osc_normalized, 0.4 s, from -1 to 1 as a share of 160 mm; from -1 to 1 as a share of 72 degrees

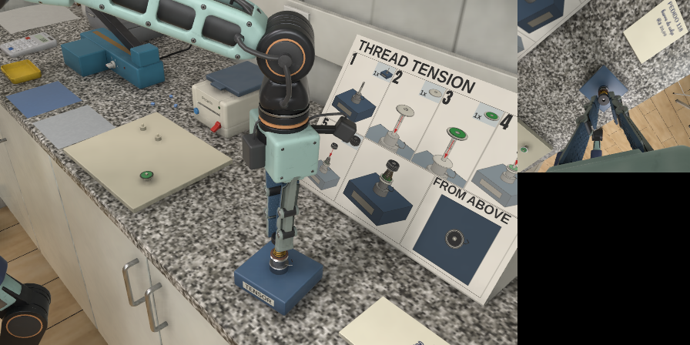R 665 -212 109, -1 0 -100, 21 -98 0, 23. Base. Camera 551 -778 621, 12 81 -58, 99 -15 0

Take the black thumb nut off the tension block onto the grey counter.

[0.002, 0.004, 0.001, 0.001, -0.002, 0.633, 0.78, 0.000, 0.000, 0.000]
